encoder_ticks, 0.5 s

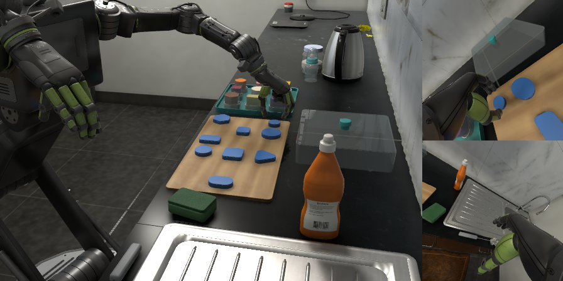R joints 76 67 -40 114 75 -99 37, 451 -330 290, 0 0 -100, 100 0 0, 96, tips 15 -12 123, 21 106 124, 4 106 125, -13 107 122, -28 104 102. L joints 69 72 -79 99 53 -58 53, 522 415 50, -1 0 -100, -96 -27 1, 43, tips 15 -18 124, 24 -76 125, 6 -76 126, -10 -40 66, -21 -39 60. Torso joints 389. Base. Camera 1033 -844 602, -46 78 -43, 87 50 -1
2917,2812,1594,3344,2897,927,2475,96,15,-12,123,21,106,124,4,106,125,-13,107,122,-28,104,102,2833,2866,1152,3176,2652,1392,2654,43,15,-18,124,24,-76,125,6,-76,126,-10,-40,66,-21,-39,60,389,0,0,2048

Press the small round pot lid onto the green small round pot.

2917,2812,1594,3343,2897,927,2474,96,15,-12,123,21,106,124,4,106,125,-13,107,122,-28,104,102,2803,2855,1144,3166,2621,1417,2683,44,15,-18,124,24,-76,125,6,-76,125,-10,-40,66,-21,-39,60,389,0,0,2048
